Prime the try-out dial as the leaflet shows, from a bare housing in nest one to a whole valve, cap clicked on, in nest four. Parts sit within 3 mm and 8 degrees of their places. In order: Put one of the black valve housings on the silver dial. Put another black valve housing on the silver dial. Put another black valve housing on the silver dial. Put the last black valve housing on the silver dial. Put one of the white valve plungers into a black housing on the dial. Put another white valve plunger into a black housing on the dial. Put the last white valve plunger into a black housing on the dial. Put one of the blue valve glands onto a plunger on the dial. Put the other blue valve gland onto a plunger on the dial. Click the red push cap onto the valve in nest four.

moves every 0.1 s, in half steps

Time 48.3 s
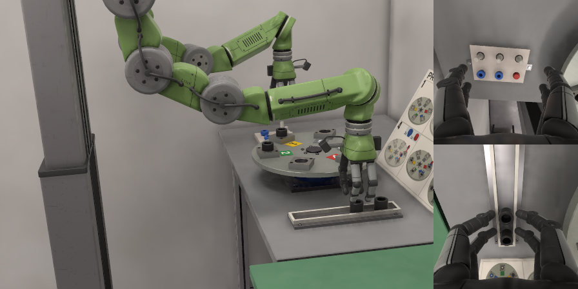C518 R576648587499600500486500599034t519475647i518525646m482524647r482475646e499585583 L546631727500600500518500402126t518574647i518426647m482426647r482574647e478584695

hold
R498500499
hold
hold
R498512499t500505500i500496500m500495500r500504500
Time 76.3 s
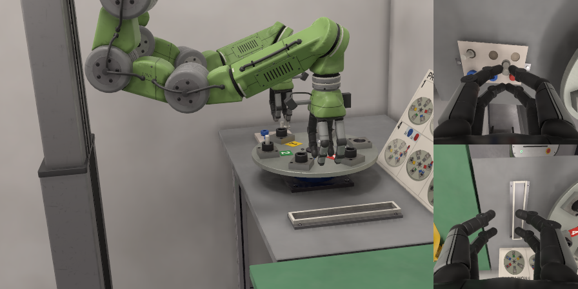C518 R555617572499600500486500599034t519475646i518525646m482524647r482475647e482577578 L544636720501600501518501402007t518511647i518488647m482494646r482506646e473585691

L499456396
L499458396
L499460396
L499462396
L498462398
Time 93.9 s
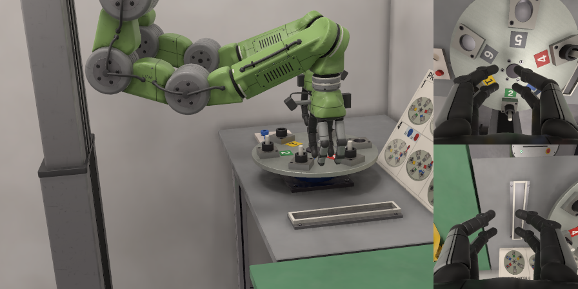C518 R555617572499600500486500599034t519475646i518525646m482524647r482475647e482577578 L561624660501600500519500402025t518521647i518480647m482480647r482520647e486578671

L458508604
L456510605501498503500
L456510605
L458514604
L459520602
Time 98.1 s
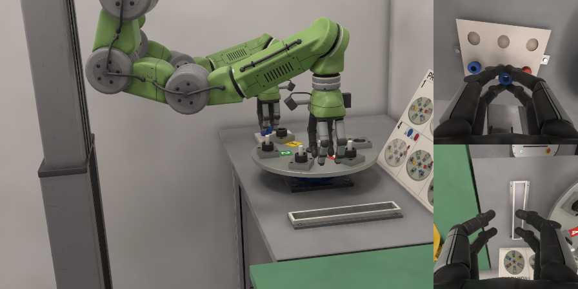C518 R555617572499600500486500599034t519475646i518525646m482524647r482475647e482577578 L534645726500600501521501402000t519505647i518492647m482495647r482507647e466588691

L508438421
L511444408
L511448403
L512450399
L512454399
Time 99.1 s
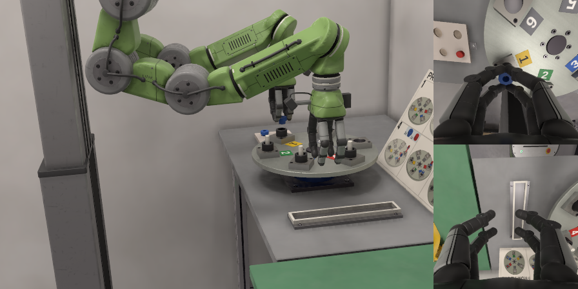C518 R555617572499600500486500599034t519475646i518525646m482524647r482475647e482577578 L541623674499600501520501402000t519505647i518492647m482495647r482507647e466581678

L511488392
L513488391
L513488391
L513488393
L511490392498502499500
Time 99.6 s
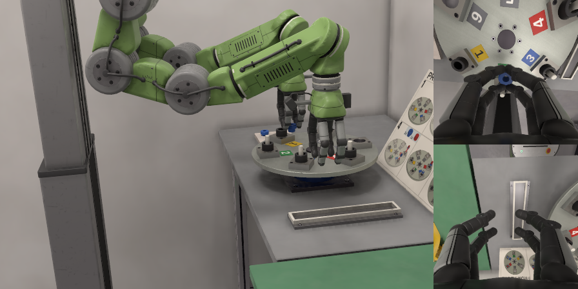C518 R555617571499600500486500599034t519475646i518525646m482524647r482475647e482577578 L544620645499600501519501402000t519505647i518492647m482495647r482507647e474579669

L511488397
L510490405
L509492419
L506498438
L503504460
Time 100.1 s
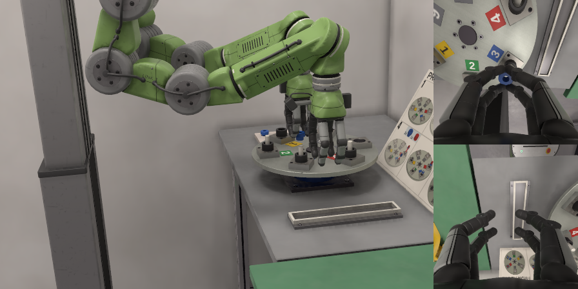C518 R555617571499600500486500599034t519475646i518525646m482524647r482475647e482577578 L547619624499600501518501402000t519505647i518492647m482495647r482507647e481577658

L502506479
L499506493
L498502499
hold
hold
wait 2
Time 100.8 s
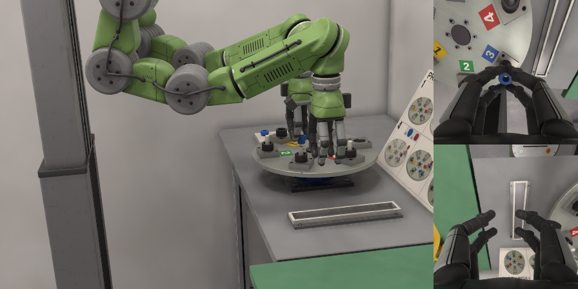C518 R555617571499600500486500599034t519475646i518525646m482524647r482475647e482577578 L547621621500600500518500402000t519505647i518492647m482495647r482507647e482578657

L497500503
L496500505
hold
hold
hold
L499506502
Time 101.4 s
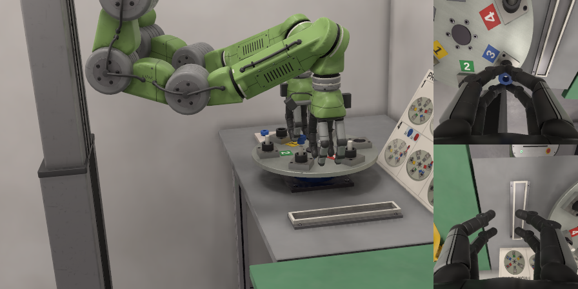C518 R555617571499600500486500599034t519475646i518525646m482524647r482475647e482577578 L547621621500600500518500402000t519505647i518492647m482495647r482507647e482578657

L499514502
L497520503
L497524503
L497526501
L497524501
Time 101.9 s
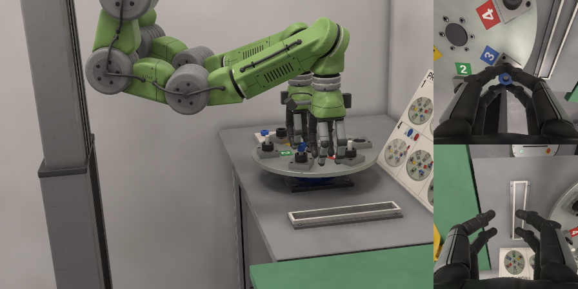C518 R555617571499600500486500599034t519475646i518525646m482524647r482475647e482577578 L547626621500600500518500402000t519505647i518492647m482495647r482507647e481581657

L497522501
L497516503
hold
L497502503
hold
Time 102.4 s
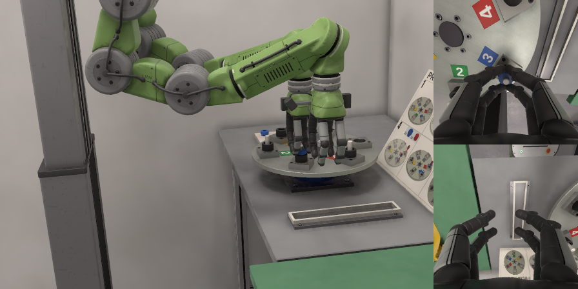C518 R555617571499600500486500599034t519475646i518525646m482524647r482475647e482577578 L547630621500600500518500402000t519505647i518492647m482495647r482507647e481582657

hold
Lt499496498i500507497m500506497r500494497
Lt499504499i500499498m500498498r500501498
Lt499512499i500491499m500488499r500510499
Lt499514500i500487500m500485500r500512500
Lt499514500i500486500m500484501r500513501
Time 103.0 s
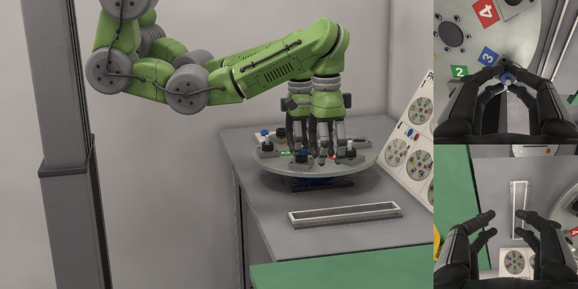C518 R555617571499600500486500599034t519475646i518525646m482524647r482475647e482577578 L547630621500600500518500402007t519512646i518489646m482490646r482511646e481583657

Li500493500m500492501r500509501
Lt500502500r500503500
hold
L497494501t500498500m500501500r500499500
L497486501
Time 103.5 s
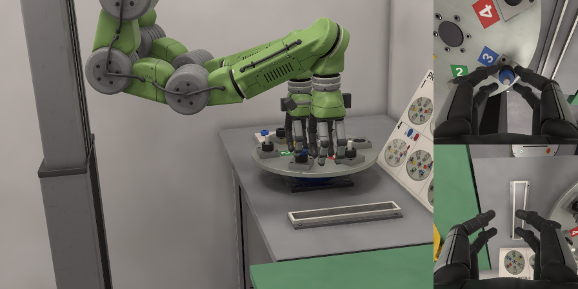C518 R555617571499600500486500599034t519475646i518525646m482524647r482475647e482577578 L547630621500600500518500402026t518521647i518479646m482479647r482521646e481582657

L497474501
L497464501
L497464518
L491472548
L488486577
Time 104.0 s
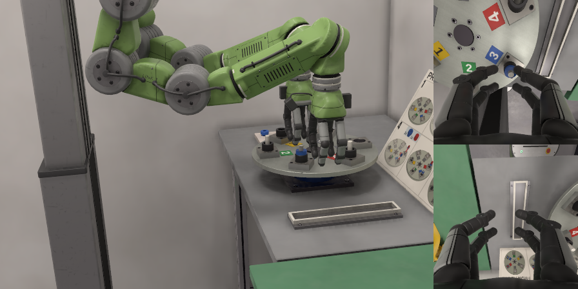C518 R555617571499600500486500599034t519475646i518525646m482524647r482475647e482577578 L547623624500600500518500402025t518520646i518479646m482480647r482521647e480579659

L487498598500498500500
L484506610
L483508612501496503500
L484508610501494503500
L485510608502494501500
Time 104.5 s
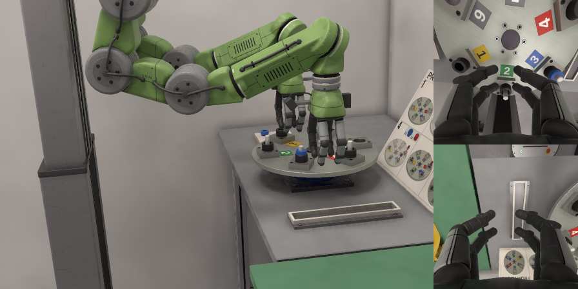C518 R555617572499600500486500599034t519475646i518525646m482524647r482475647e482577578 L543623653500600499521499402025t518520646i518479646m482480647r482521647e471581671

L484510610
L485508608502496501500
L484508610502494501500
L484510610
L484512610502496501500e490508524
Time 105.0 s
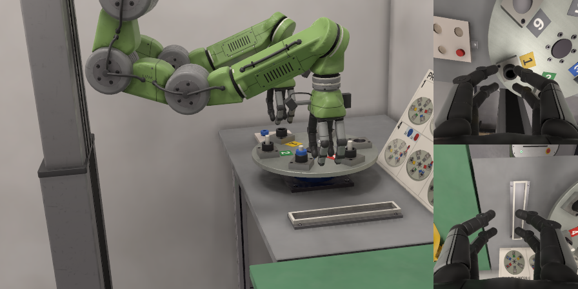C518 R555617571499600500486500599034t519475646i518525646m482524647r482475647e482577578 L540626679500600499525499403025t518520646i518479646m482480647r482521647e465582679

L483518607502494501500e495510524
Re502500501 L484522605e497512525
L484528604503496499500
L485532602503494499500
L485534602
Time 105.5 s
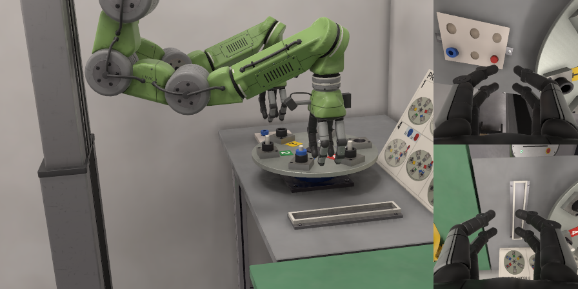C518 R555617572499600500486500599034t519475646i518525646m482524647r482475647e482577578 L536632707500600499529500404025t518520646i518479646m482480647r482521647e465585686

L484534604502496501500
L485534602502494501500
L487534598
L486534594501498498500
L488534579501498498500
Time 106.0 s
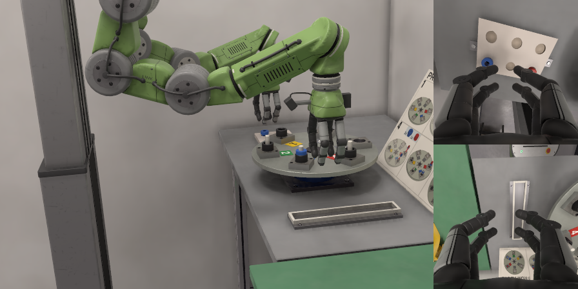C518 R555617572499600500486500599034t519475646i518525646m482524647r482475647e482577578 L533642736499600499532499405025t518520646i518479646m482480647r482521647e469587695

L491536561
L494532536
L496526516
L499516504503500499500
L497508501
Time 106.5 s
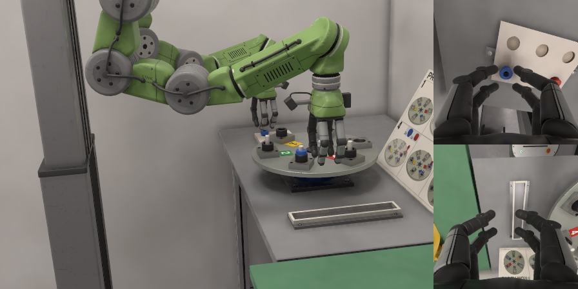C518 R555617572499600500486500599034t519475646i518525646m482524647r482475647e482577578 L532650745499600499533500406025t518520646i518479646m482480647r482521647e470588699

L498502499
hold
hold
hold
L499498497
L500498496
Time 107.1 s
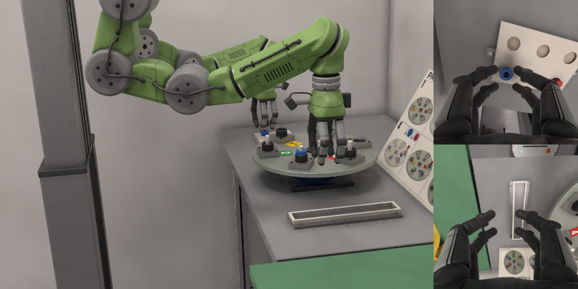C518 R555617572499600500486500599034t519475646i518525646m482524647r482475647e482577578 L532650745500600500533500406025t518520646i518479646m482480647r482521647e470588699

hold
hold
hold
L498508499t500495500i500504500m500505500r500495500
L497520497
L497522497i500504500m500505500r500495500
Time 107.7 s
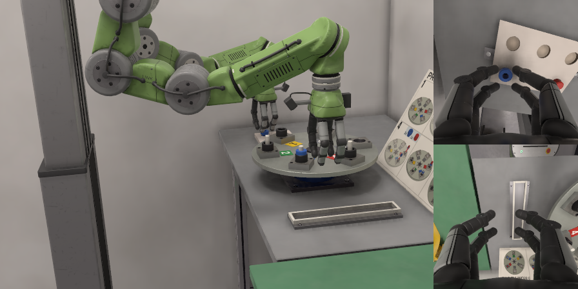C518 R555617572499600500486500599034t519475646i518525646m482524647r482475647e482577578 L532652745499600500533500406019t518517646i518481646m482483647r482518647e470589699

L498516499t500495500i500504500m500505500r500495500
L498508499i500504500m500505500r500495500
Lt500495500i500504500m500505500r500495500
Lt500495500i500504500m500506500r500495500
Lt500495500i500504500m500506500r500495500
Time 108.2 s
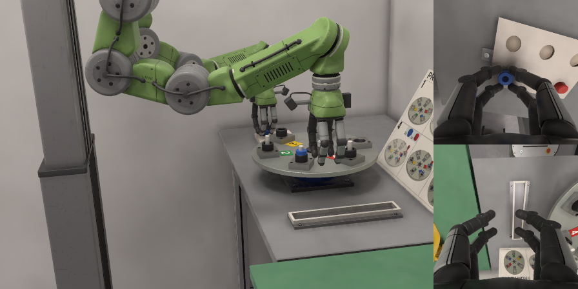C518 R555617572499600500486500599034t519475646i518525646m482524647r482475647e482577578 L532655745499600500533500406007t518510647i518487646m482489647r482511647e470590699

Lt501500500i500504500m500501500r500495500
Lt500501500i500505500r500495500
Lt500498499i500502499m500505498r500497499
Lt500493498i500506497m500510496r500493496
L498496499t500492497i500507496m500511495r500492495
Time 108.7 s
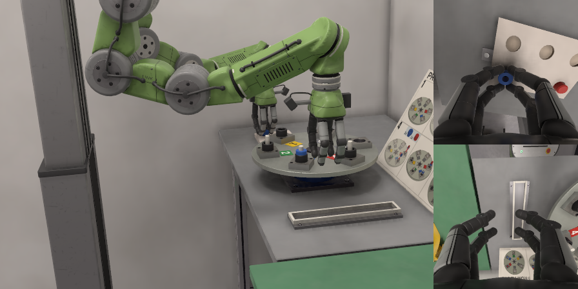C518 R555617572499600500486500599034t519475646i518525646m482524647r482475647e482577578 L532655745500600500533500406003t519509646i518490646m482492647r482507647e470590699

L498486499m500509496r500493496
L499474497
L503456486m500508497
L511446468
L523448438
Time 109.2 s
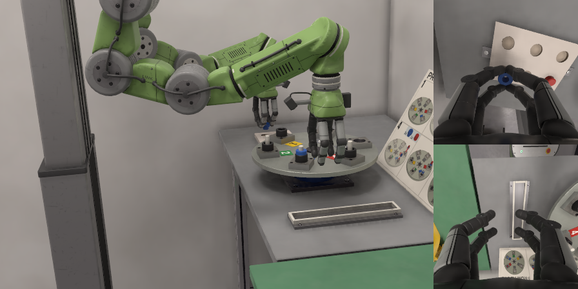C518 R555617572499600500486500599034t519475646i518525646m482524647r482475647e482577578 L533647742500600500533500406000t519506646i518492645m482494646r482507646e470588698

L533458412500502500500
L538464401500504500500
L540466400499504502500
L539468397497504501500
L539470397498504499500
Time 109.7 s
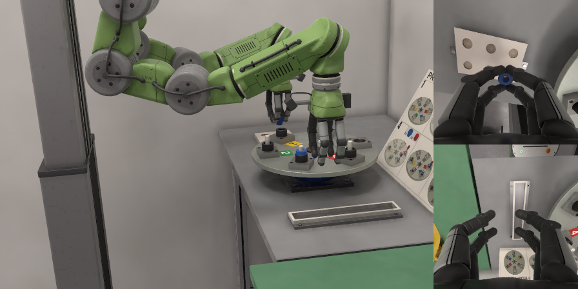C518 R555617572499600500486500599034t519475646i518525646m482524647r482475647e482577578 L543637717500600501530501405000t519506646i518492645m482494646r482507646e472586689

L538470399498506499500
L540470400
L538472399498504499500
L538476399498506499500
L539478397498506499500
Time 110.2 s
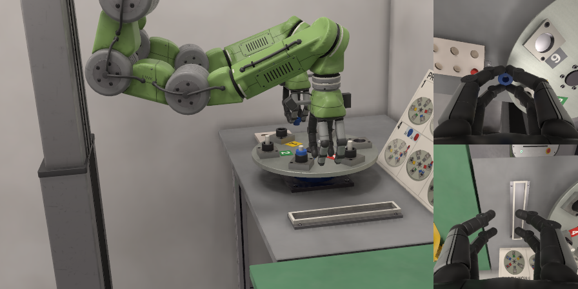C518 R555617572499600500486500599034t519475646i518525646m482524647r482475647e482577578 L554630690500600501526501403000t519506646i518492645m482494646r482507646e478582682

L540480395498504499500
L539480397498504499500
L538480399498504499500
L539480397498504499500
L539478397498506499500
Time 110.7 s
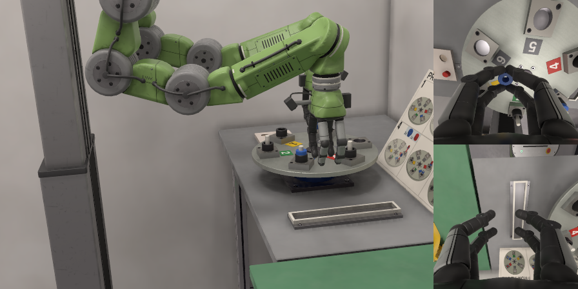C518 R555617572499600500486500599034t519475646i518525646m482524647r482475647e482577578 L564625662499600501522501402000t519506646i518492645m482494646r482507646e490577672

L541478398
L540480400499504497500
L537480403499504497500
L535482408
L530486424499502497500
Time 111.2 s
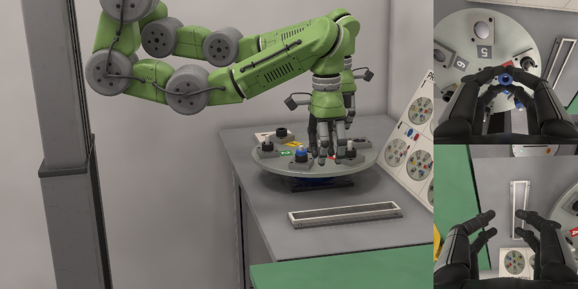C518 R556617571499600500486500599034t519475646i518525646m482524647r482475647e482577578 L575620635499600501519501402000t519506646i518492645m482494646r482507646e503568659

L524492441
L514498460
L507504481
L502506494
hold
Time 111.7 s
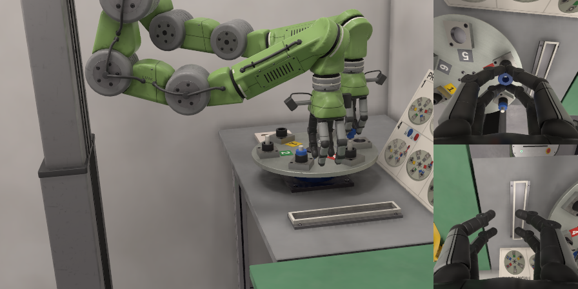C518 R555617571499600500486500599034t519475646i518525646m482524647r482475647e482577578 L579621625499600501518501402000t519506646i518492645m482494646r482507646e507563653

hold
hold
hold
hold
L496500505
hold
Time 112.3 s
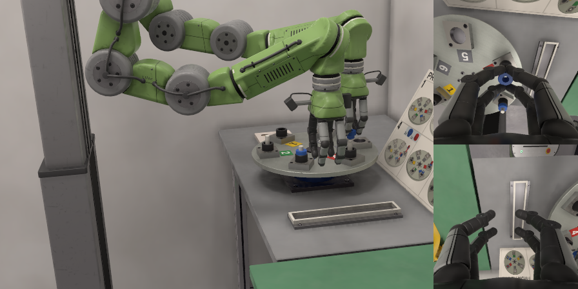C518 R555617571499600500486500599034t519475646i518525646m482524647r482475647e482577578 L579621625500600500518500402000t519506646i518492645m482494646r482507646e507564653

L496498505
hold
hold
hold
L497506501
L497516501
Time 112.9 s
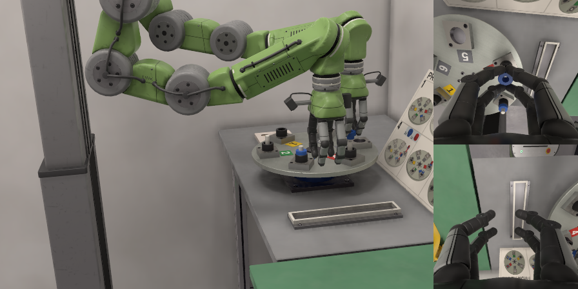C518 R555617571499600500486500599034t519475646i518525646m482524647r482475647e482577578 L579622625500600500518500402000t519506646i518492645m482494646r482507646e507564653

L497522503
L497524503
L497524503
L496524500
L497520501
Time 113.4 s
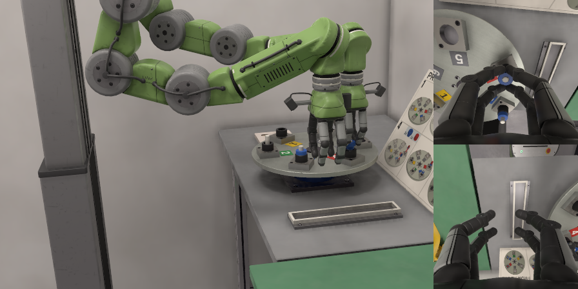C518 R555617571499600500486500599034t519475646i518525646m482524647r482475647e482577578 L579629625500600500518500402000t519506646i518492645m482494646r482507646e507567653

L497514503
L497506503
hold
hold
Lt499498499i500504499m500505498r500495498
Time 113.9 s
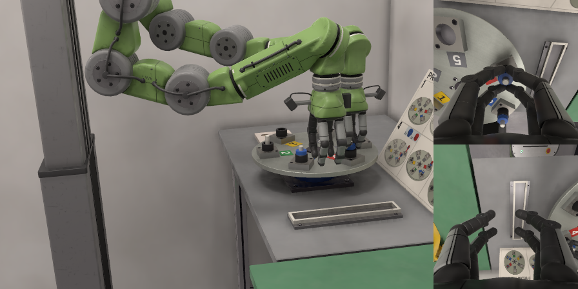C518 R555617571499600500486500599034t519475646i518525646m482524647r482475647e482577578 L579630625500600500518500402000t519506646i518492645m482494646r482507646e507567653

Lt499505500i500497500m500497499r500503499
Lt499513501i500489502m500487501r500512501
Lt499515501i500486501m500484501r500515501
Lt500514501i500487501m500484501r500515501
L497498501500500500500t500506500i500493500m500492500r500508500
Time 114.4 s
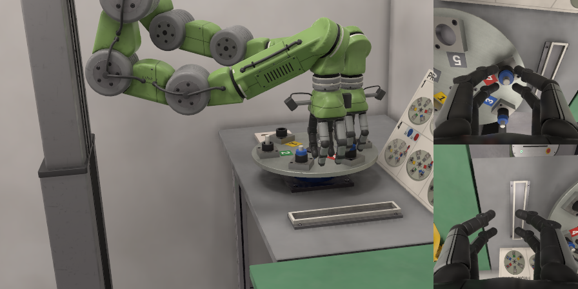C518 R556617571499600500486500599034t519475646i518525646m482524647r482475647e482577578 L579630626500600500518500402028t518523647i518478646m482479647r482522646e507567654

Li500498500m500497500r500503500
Lt500499500
L497492503r500499500
L497484503
L497474501
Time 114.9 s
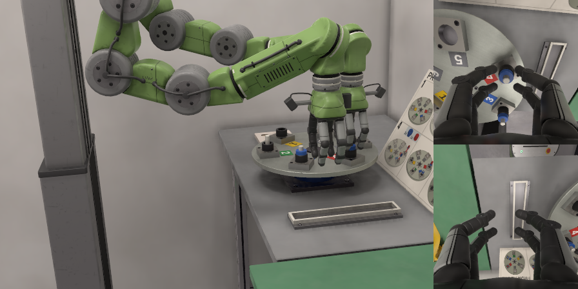C518 R555617571499600500486500599034t519475646i518525646m482524647r482475647e482577578 L579628626500600500518500402029t518523647i518477646m482477647r482523646e507567653

L497464501
L488464519
L472472547
L457486575
L447498595
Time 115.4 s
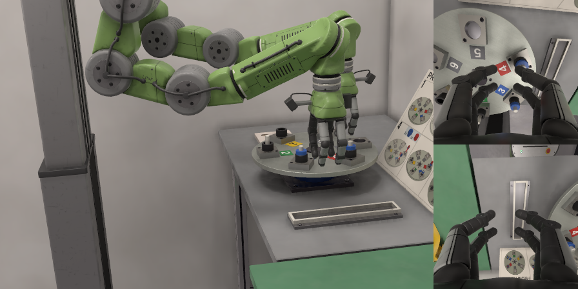C518 R556617571499600500486500599034t519475646i518525646m482524647r482475647e482577578 L575622634501600500518500402029t518523647i518478646m482477647r482522646e501570659

L442506602
L441510604
L443510604
L443510604
L443510604
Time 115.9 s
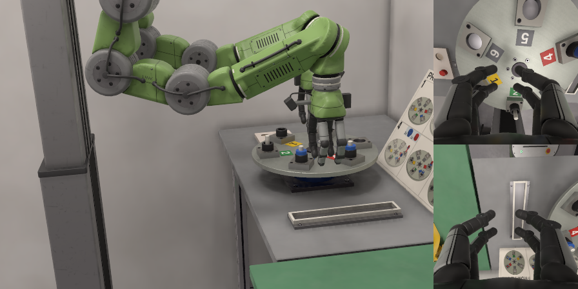C518 R555617571499600500486500599034t519475646i518525646m482524647r482475647e482577578 L559624663501600500518499402029t518523647i518478646m482477647r482522646e485579672

L443510604
L442510602
L441510604
L442512602
L444518602
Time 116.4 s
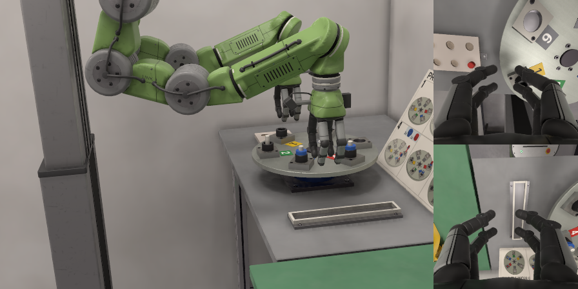C518 R555617572499600500486500599034t519475646i518525646m482524647r482475647e482577578 L546626687501600500518499402029t518523647i518478646m482477647r482522646e471582681

L445528601
L446538597
L450552588
L458566574
L471572551
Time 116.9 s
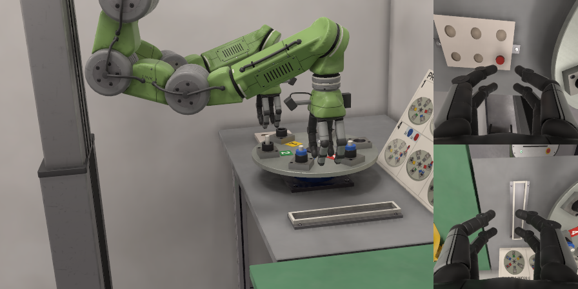C518 R555617572499600500486500599034t519475646i518525646m482524647r482475647e482577578 L533638711500600500518500402029t518523647i518478646m482477647r482522646e462587685

L483570527
L491556512
L497538503
L498520499
L496510499
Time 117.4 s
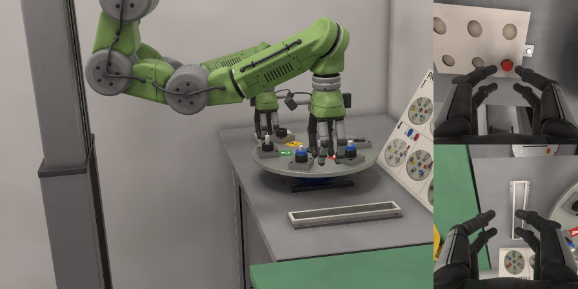C518 R555617572499600500486500599034t519475646i518525646m482524647r482475647e482577578 L531651715499600500518500402029t518523647i518478646m482477647r482522646e460591686

hold
hold
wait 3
L501498498
hold
hold
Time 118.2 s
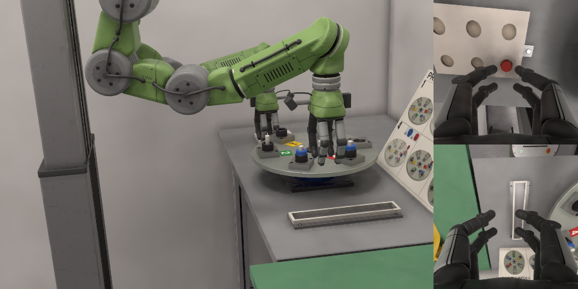C518 R555617572499600500486500599034t519475646i518525646m482524647r482475647e482577578 L531651715500600500518500402029t518523647i518478646m482477647r482522646e460592686

L498500499
hold
L498500499
L498510499
L496520499
L496520499
L498516499
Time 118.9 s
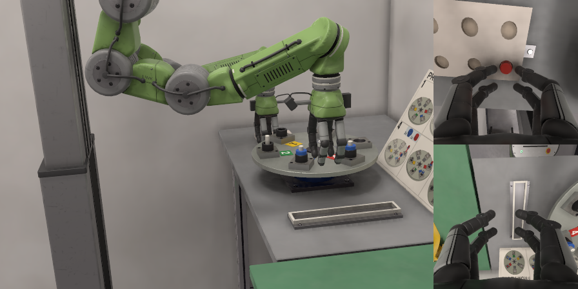C518 R555617572499600500486500599034t519475646i518525646m482524647r482475647e482577578 L531654715500600500518500402029t518523647i518478646m482477647r482522646e460593685

L498508499
hold
hold
Lt500495500i500504500m500505500r500496500
hold
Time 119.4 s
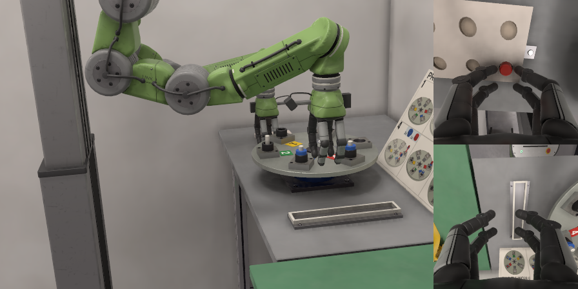C518 R555617572499600500486500599034t519475646i518525646m482524647r482475647e482577578 L531656714500600500518500402025t518521647i518479646m482479647r482521646e460593685

L497502501t500495500i500504500m500505500r500496500
Lt500495500i500504500m500505500r500496500
Lt500495500i500504500m500505500r500496500
Lt500499500i500499500m500505500r500496500
Li500499500m500505500r500496500
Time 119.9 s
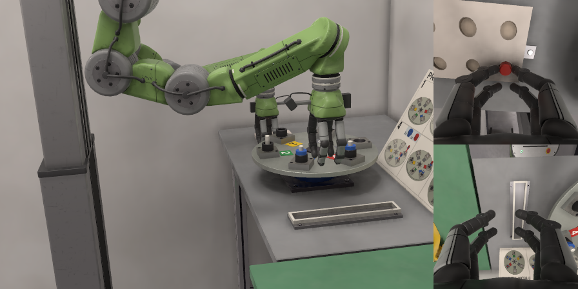C518 R555617571499600500486500599034t519475646i518525646m482524647r482475647e482577578 L531656714500600500518500402020t518517647i518481647m482486647r482515646e460593685

Lm500505500r500496500
Lm500505500r500496500
Lm500505500r500496500
Lm500505500r500496500
Lm500505500r500496500
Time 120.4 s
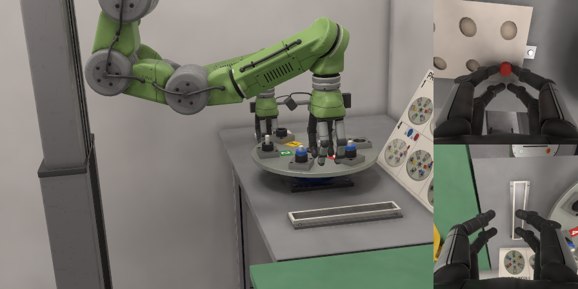C518 R555617572499600500486500599034t519475646i518525646m482524647r482475647e482577578 L531656715500600500518500402020t518517647i518481646m482493647r482510646e460593685

Lr500495500
Lr500495500
Lt500498499i500502499m500503498r500498499
Lt500494498i500508498m500509496r500493496
L497496501i500509497m500510495r500493496
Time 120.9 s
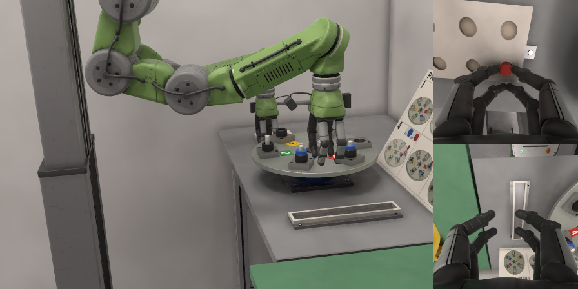C518 R555617572499600500486500599034t519475646i518525646m482524647r482475647e482577578 L531656715500600500518500402018t518516646i518482646m482495647r482507646e460593685

L497484501
L498464499t500495498
L500444496
L503428488i500506498m500507496
L510414474i500507498m500508496
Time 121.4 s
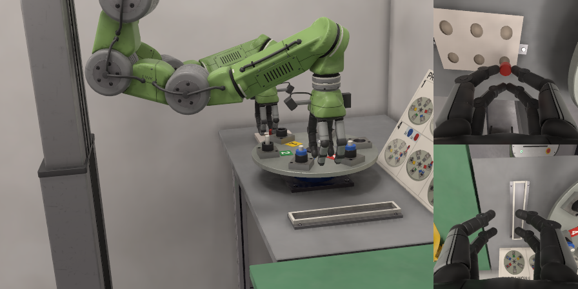C518 R555617572499600500486500599034t519475646i518525646m482524647r482475647e482577578 L532643713500600501518500402017t518516646i518482646m482496646r482508646e460590685

L520416454
L533432434
L540448417
L543462409t500496499i500506498m500507497r500494497
L543472408t500497499i500504499m500505498r500496498
